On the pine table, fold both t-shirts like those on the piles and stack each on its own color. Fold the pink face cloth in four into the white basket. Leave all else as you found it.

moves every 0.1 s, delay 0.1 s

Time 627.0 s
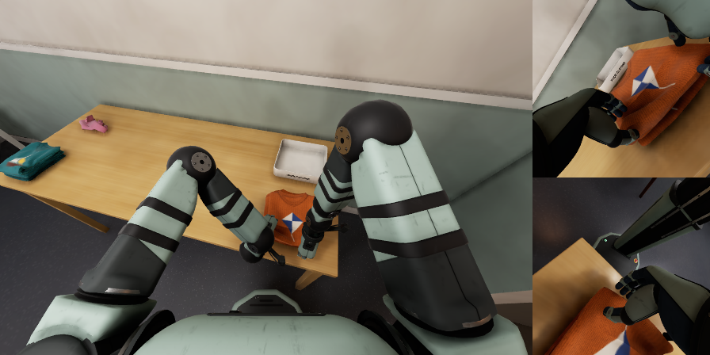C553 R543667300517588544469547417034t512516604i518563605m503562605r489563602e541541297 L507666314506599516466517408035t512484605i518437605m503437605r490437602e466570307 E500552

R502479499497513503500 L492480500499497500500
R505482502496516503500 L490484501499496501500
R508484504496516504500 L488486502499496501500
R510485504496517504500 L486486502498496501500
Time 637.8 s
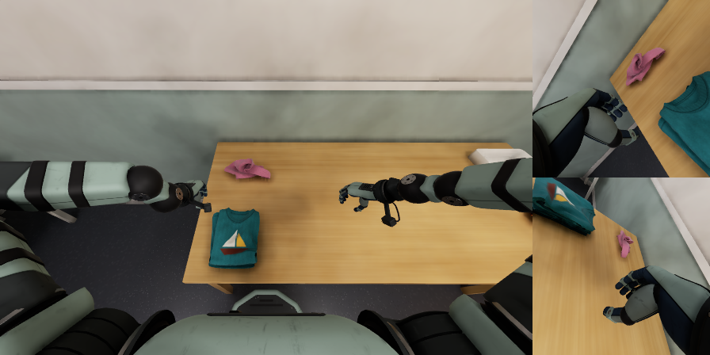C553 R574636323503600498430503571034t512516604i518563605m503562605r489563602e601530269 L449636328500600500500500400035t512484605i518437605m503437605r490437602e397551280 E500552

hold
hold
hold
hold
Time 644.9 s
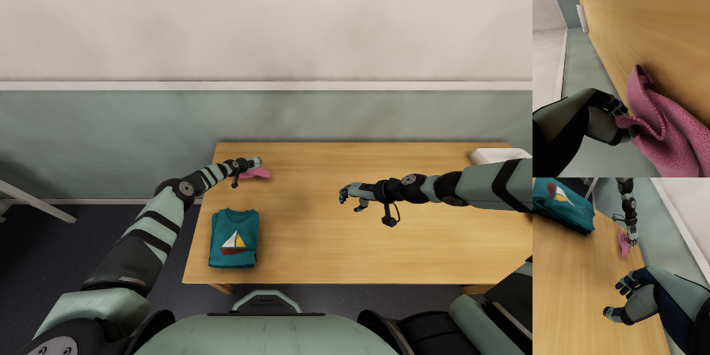C553 R574637322503600498430503571034t512516604i518563605m503562605r489563602e601529268 L486670400487567573402500483025t513480605i518442605m503442605r490441602e448598307 E500552

Lt500495500i500504500m500504500r500504500
Lt500495500i500504500m500504500r500504500
Lt500495500i500504500m500505500r500504500
Lt500495500i500504500m500505500r500504500
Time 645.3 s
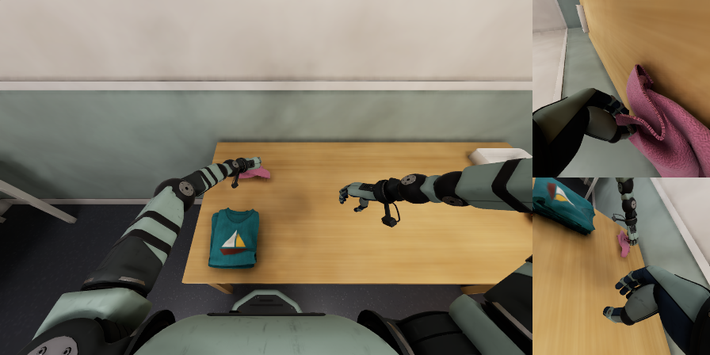C553 R574637322503600498430503571034t512516604i518563605m503562605r489563602e601529268 L486670400487567573402500483014t513474605i518447605m503448605r490447602e448598307 E500552

Lt500495500i500504500m500505500r500504500
Lt500495500i500504500m500505500r500504500
Lt500495500i500504500m500505500r500504500
Lt500495500i500505500m500505500r500504500
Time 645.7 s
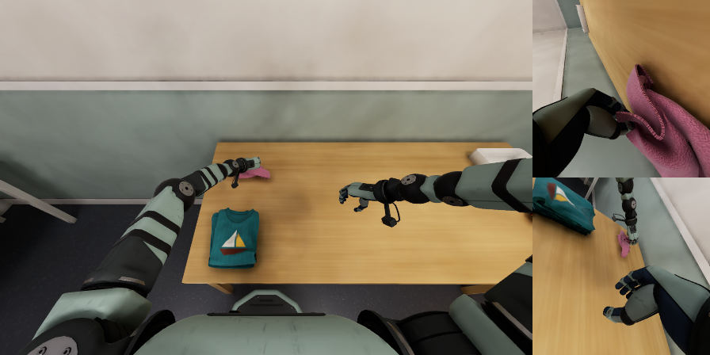C553 R574637322502600498430503571034t512516604i518563605m503562605r489563602e601529268 L486670400487567573402500483003t513468605i518452605m503454605r490451602e448598307 E500552

Lt500495500i500505500m500505500r500504500
Lt500494500i500505500m500505500r500504500
Lt500493499i500506499m500506499r500504500
Lt500492499i500507499m500507499r500505500
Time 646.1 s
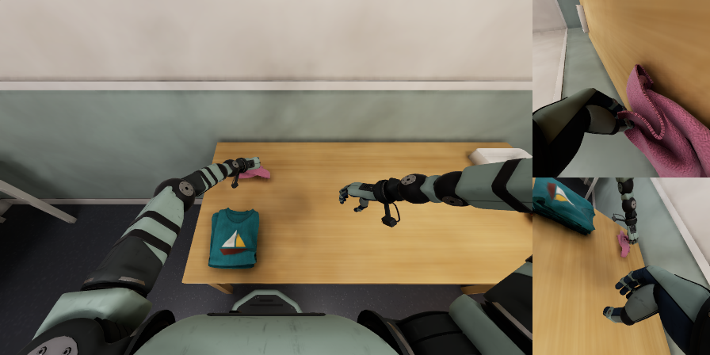C553 R574637322503600498430503571034t512516604i518563605m503562605r489563602e601529268 L486670400487567573402500483000t513467606i518454606m503456607r490456602e448598307 E500552

Lt500495498i500507498r500505500
Li499507498r500505500
Lt500483495m501505497
Lt501474491i498510496m501507496
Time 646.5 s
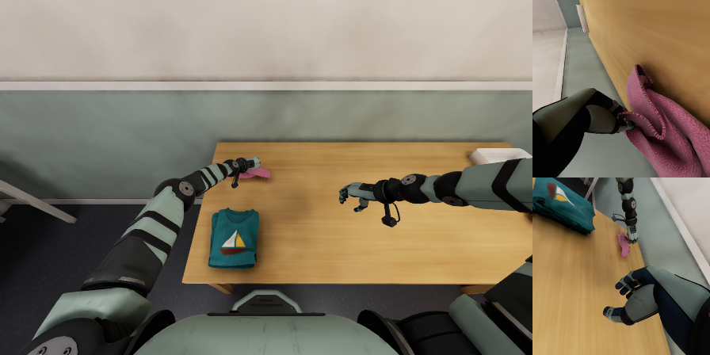C553 R574637322503600498430503571034t512516604i518563605m503562605r489563602e601529268 L486670400487567573401500483000t513469606i518457606m502459607r490461602e448598307 E500552

Lt503468487i498514494m502508495
hold
hold
hold
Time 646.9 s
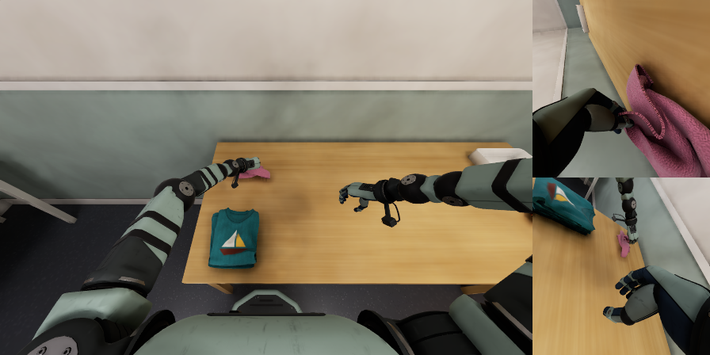C553 R574637322503600498430503571034t512516604i518563605m503562605r489563602e601529268 L486670400487567573401500483000t514466606i517455606m506457607r490462602e448598307 E500552

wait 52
L499498498
L500495497499499499500
L500490497499498498500
L499483496498496496500
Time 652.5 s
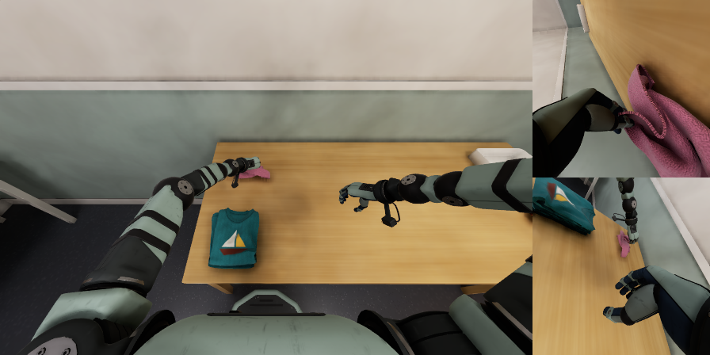C553 R574637322502600498430503571034t512516604i518563605m503562605r489563602e601529268 L486668400487568572402501481000t514466606i517455606m506456608r490462602e447596307 E500552

L499478496497494495500
L500473496497493494500
L501472495497493493500e487480502
L500471495497493493500
